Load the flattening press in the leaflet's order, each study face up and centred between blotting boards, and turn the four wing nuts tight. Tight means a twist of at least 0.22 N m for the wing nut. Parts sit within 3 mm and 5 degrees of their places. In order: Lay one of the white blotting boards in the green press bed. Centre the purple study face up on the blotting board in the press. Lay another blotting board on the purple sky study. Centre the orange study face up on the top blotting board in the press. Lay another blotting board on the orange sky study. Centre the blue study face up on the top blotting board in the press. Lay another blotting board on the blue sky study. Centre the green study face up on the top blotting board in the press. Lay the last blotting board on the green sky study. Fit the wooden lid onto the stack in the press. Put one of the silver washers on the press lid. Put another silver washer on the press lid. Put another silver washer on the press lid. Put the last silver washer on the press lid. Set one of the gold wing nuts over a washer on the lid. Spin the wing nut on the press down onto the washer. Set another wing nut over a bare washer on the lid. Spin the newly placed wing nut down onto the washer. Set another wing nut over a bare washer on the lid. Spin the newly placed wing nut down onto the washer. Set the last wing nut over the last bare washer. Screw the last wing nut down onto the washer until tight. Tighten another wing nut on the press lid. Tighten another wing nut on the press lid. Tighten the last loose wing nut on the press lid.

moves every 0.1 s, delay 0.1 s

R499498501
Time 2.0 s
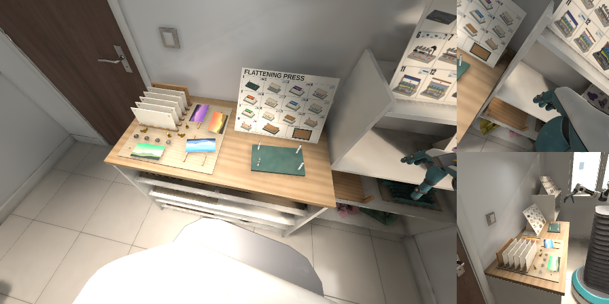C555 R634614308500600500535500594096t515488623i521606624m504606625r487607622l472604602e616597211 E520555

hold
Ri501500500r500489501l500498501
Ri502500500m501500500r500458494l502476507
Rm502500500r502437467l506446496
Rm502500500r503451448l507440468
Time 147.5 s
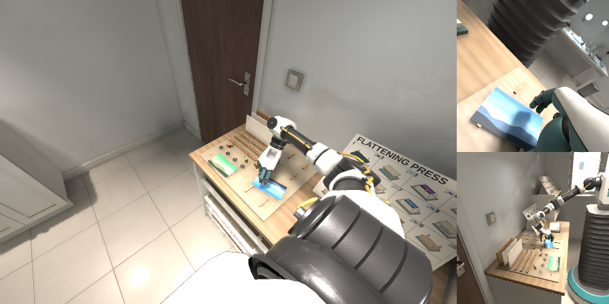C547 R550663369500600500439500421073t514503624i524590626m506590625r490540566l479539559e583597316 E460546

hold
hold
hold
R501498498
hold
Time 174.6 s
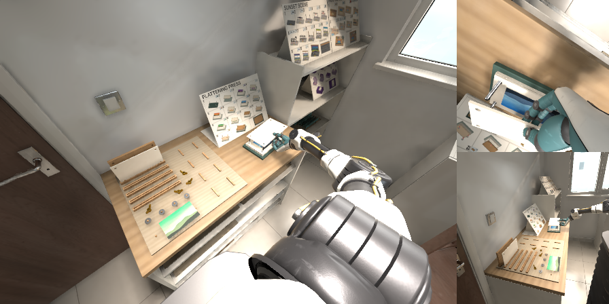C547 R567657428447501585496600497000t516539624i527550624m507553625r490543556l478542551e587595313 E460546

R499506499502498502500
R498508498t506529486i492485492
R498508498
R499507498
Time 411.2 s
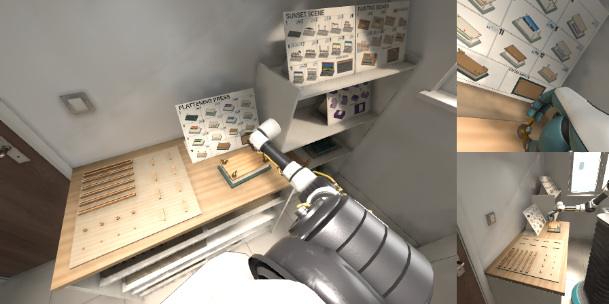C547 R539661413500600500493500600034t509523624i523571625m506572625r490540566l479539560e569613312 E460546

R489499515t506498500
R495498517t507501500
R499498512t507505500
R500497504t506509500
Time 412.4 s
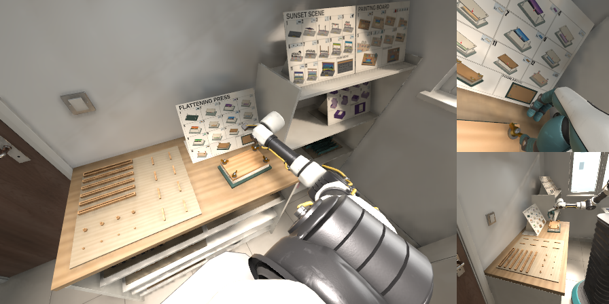C547 R542652413500600501493499600031t516525624i523571625m506572625r490540566l479539560e575607314 E460546

Rt499498500
hold
R499496498500497499500t500504500i500496500m500495500
R497493498499491496500
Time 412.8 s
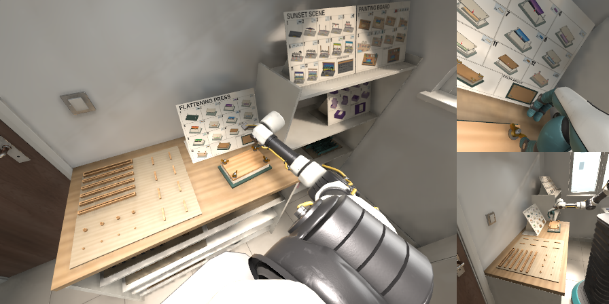C547 R542652413500600500493500600034t515522624i523571625m506572625r490540566l479539560e576607313 E460546

R495489499498481492500t500504500i500496500m500495500
R492486500498470489500t500503500i500496500m500496500
R492485500497462487500t500503500
R493488499497458486500m500498499
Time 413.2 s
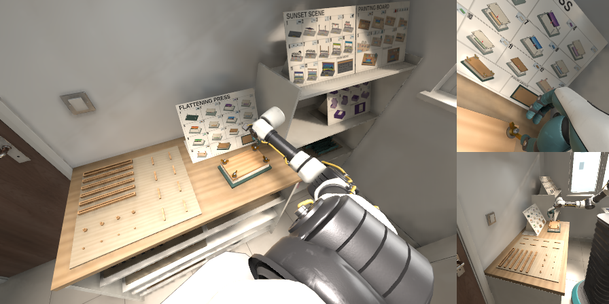C547 R540649413510600499468504595024t515527624i523566625m506566625r490540566l479539560e575605316 E460546

R494492499496455487500t501512497i500495499m500494498r500501498l500501498
R494495498496454488500t500503499i500498499m500498499r500501500l500500499
R495497497495455489500t500509498i500495499m500495499r500500498l501500498
R496498497495454490500t499495502i500502501m500503501r500500501l501500501
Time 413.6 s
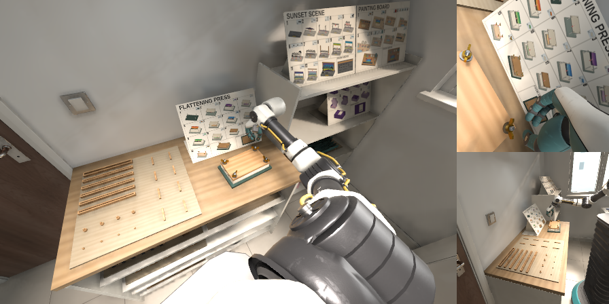C547 R539646413527596506421519559011t516535623i523562624m506561624r490541565l478539559e569603322 E460546

R497499497495453491500
R497499497495452491500r500500502
R498501496495451491500
R499503496496452492500
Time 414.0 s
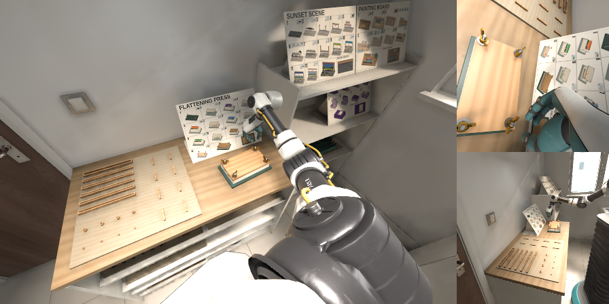C547 R538646413532593519406533497018t515531624i523563625m506563625r490540566l479539559e557600329 E460546

R500507495497452492500
R501511495498454492500
R501511495499461494500
R501509495499471495500
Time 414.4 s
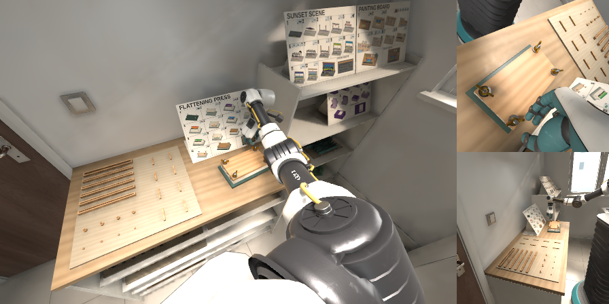C547 R537650412524591534432540438019t515530625i523564625m506564625r490540566l479539560e543596335 E460546

R502505496500483497500
R501501497500493499500
hold
hold
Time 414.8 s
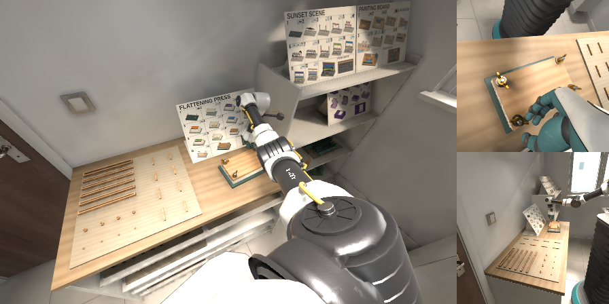C547 R538653412517591539454542422019t515530625i523564625m506564625r490540566l479539560e539595336 E460546

hold
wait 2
R500497497
hold
R500497497
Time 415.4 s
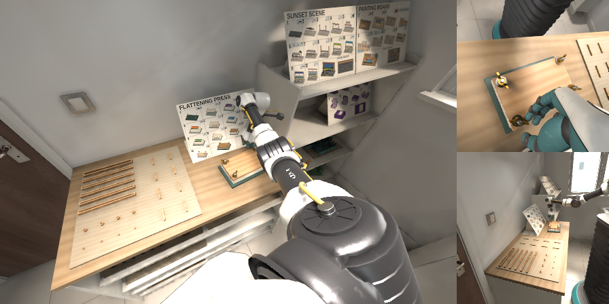C547 R538653411517591538454542422019t515530625i523564625m506564625r490540566l479539560e539595336 E460546

R500497497
hold
R501498497500499499500t500495500i500505500m500505500
R504501497500497499500
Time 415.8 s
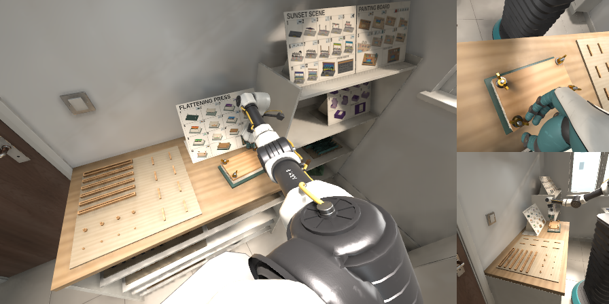C547 R538653411517591538454542422019t515530625i523564625m506564625r490540566l479539560e539596335 E460546

R506506496500495499500
R508510495500495499500
R507512495500496498500
R504511496500497499500
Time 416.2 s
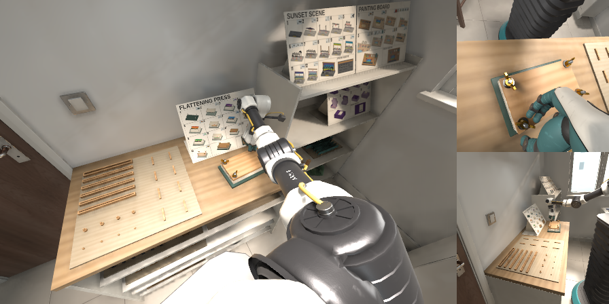C547 R540656411516591539460542419028t515525625i523568625m506569625r490540566l479539560e540596335 E460546

R501508497t500507500i500495500m500496500
R500503498
Ri500495500m500496500
Rt500503499i500499500m500499500
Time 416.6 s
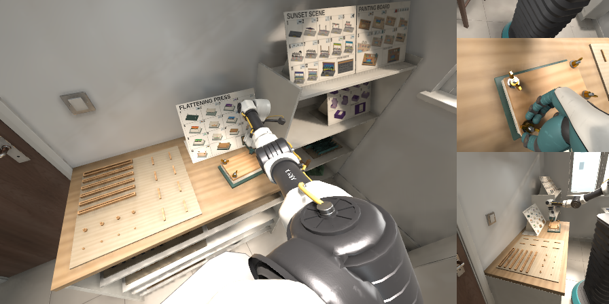C547 R541660410516591539462542418020t515530625i523565626m506566625r490540566l479539560e539596335 E460546

R500498498t501505498i500498499m500497499r500500498l500500499
Rr500500497l500500498
Rl500500498
Rt500503499r500500498l500500498
Rt500504499i500499500m500496499r500501498
Rt500505498m500496498l500501498
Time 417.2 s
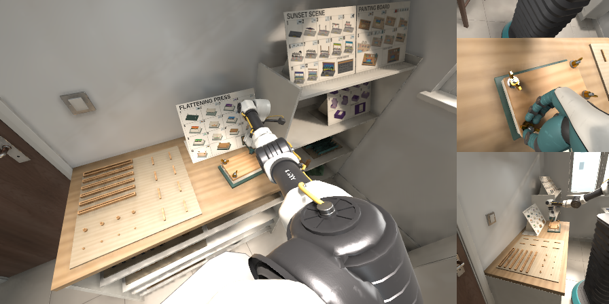C547 R541660410516591539462542418013t516535623i523561625m506566625r490541563l479539557e538596335 E460546

Rt500506498i500498499m500495498
Rt500507498r500500499
Rt500507498i500498499m500494498r500500499
Rt501508498m500493498r500500499l500500499
Rt501510497i499497500m499492498r500500499
Rt501512496m499491497r500500499
Rt501513495i499497499m499490496r500501499l501500499
Rt501514495i500496499m500490497r499501498
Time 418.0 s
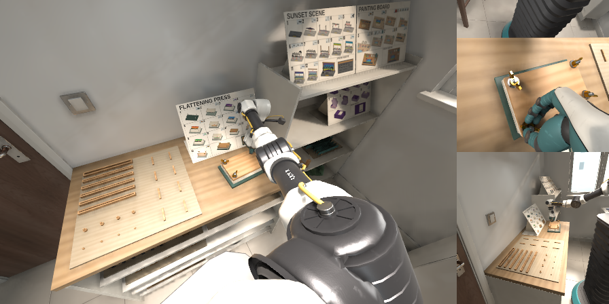C547 R541660410516591539461542418009t516537623i523557624m506565625r490541560l478540555e538596335 E460546

R499498497501504500500m500490496r499501498l500501498
R499498497502521505500t501515494m500489496r500501497
R498498498504540510500t501513496i500499500m500490497l500501498
R498498498505550513500t501510497m500496499r500501498
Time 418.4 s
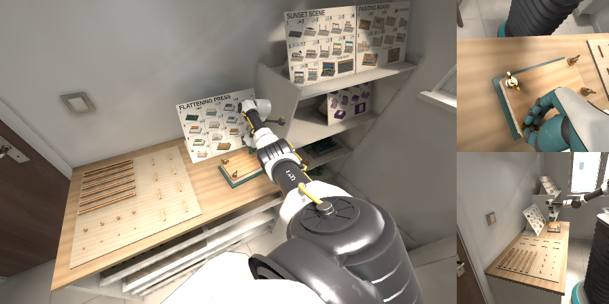C547 R541660410518591538451542423006t515538623i523555623m506562624r490542558l478541553e541597334 E460546

R498498498506552513500t502508497i500501500
R497498499505551513500t503505498i500502500m499497499l500500499
R497498499505551513500t504504499
R497498499505549513500t505502500i500501501m500497499r500500501l500500501
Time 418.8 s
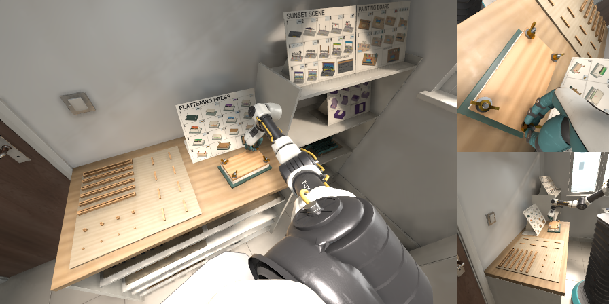C547 R540660410526592530411535470006t513538623i523556624m507563625r490543556l478542551e558603326 E460546

R498498500505546513500t505504500
R499499500505545512500
R499499500505545511500t503503500i500501500r500499501
R499499500505544511500t503501500m499497499r500499501l501499501
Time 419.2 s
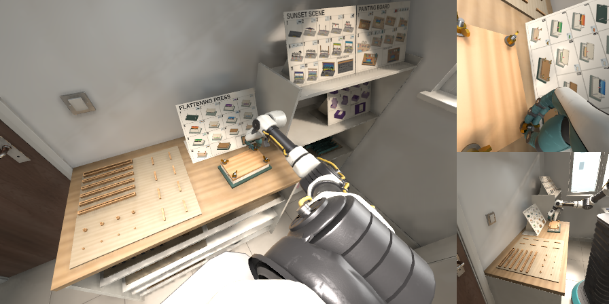C547 R540659410526595516411517542009t513537623i523558625m507564625r490543557l478542552e572606318 E460546

R499499500505544511500t503500500i500502500m499497499r500499502l501499502
R500499500505545511500t504500500m499497499r500499503l501499503
R501499501505547511500t506500500r500499503
R502499501505548511500m499496499r500499503l500499503
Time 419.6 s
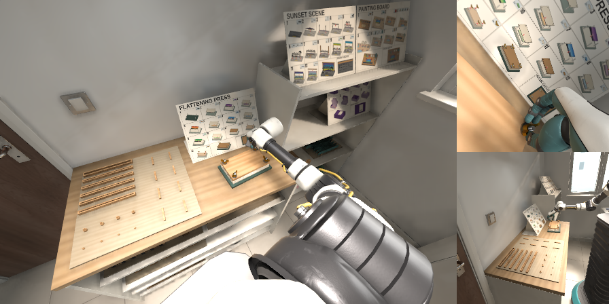C547 R539659411517598508452501588013t509535624i523560625m507566626r490542560l479540554e574611311 E460546

R503499500505552512500
R504499500505555513500t507505499i500498500m499494498l500500501
R504499500505558513500t507507499m498492498r500501498l500501498
R504499499504555512500i500498500m498492497r500500497l501501498
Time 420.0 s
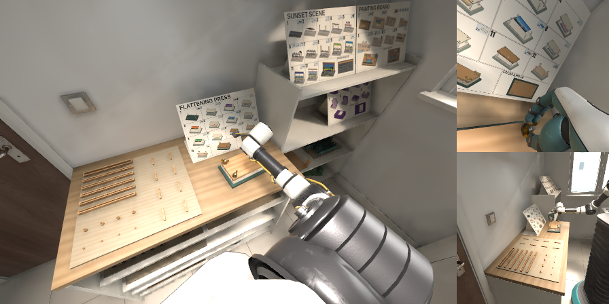C547 R539659411504600507521492598014t508534623i523560625m508567627r490541563l478540557e564618309 E460546

R503499497503535507500r500500497l501501498
R503500497501515502500t509505500m498493498r500501498l500501498
Rt510503500i500501500l500500499
Rt508502500i500502500m498494498r500500501l500499500
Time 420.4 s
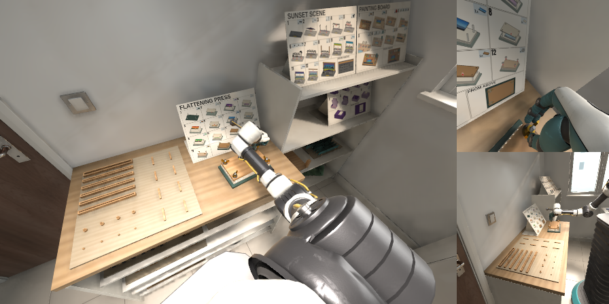C547 R540659412496599512566493575013t507534624i523558625m508567626r490541559l479541554e554620311 E460546

R502500496499505500500t508502500m498495498r500499502l501499502
R503500496501519504500t508501500r500499503
R503500496502530507500t508502500l500500502
R503500496501524505500t509505500i500499500m497493498
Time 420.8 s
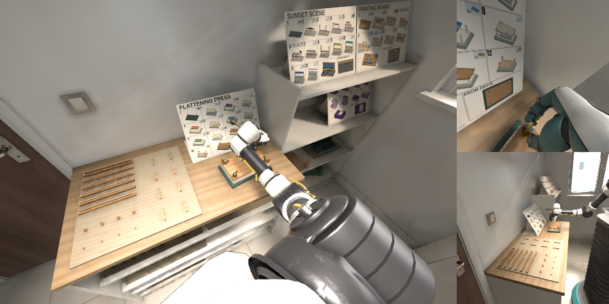C547 R540659412495599513573494568015t506533623i523559625m509567627r490541561l479540555e552620312 E460546

Rt510508499i500498500m497492498r500501499l500500499
Rt512509499i500497500m497491497r500500497l500501498
Rt512508499i500498500r500500497
R503500495499504501500t512504500i500501500m497492498r499501498l500501498
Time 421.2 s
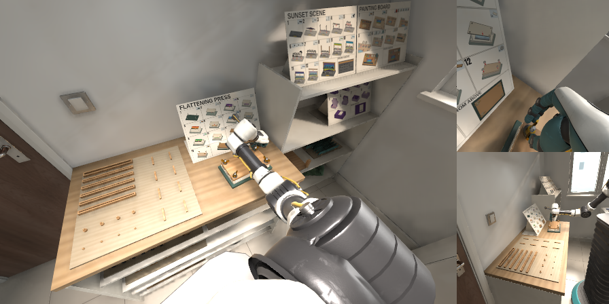C547 R540659412493598517585497553014t504534623i523558625m510567627r490541561l478540555e548620313 E460546

R503500495499511503500t511503500m497493498l501500499
R503500495499516503500t511502501i500502500r500500501l501499501
R503501495499513502500t512502501m496494498r500499503l501499502
Rt513501501i500501500r500499503l500499502
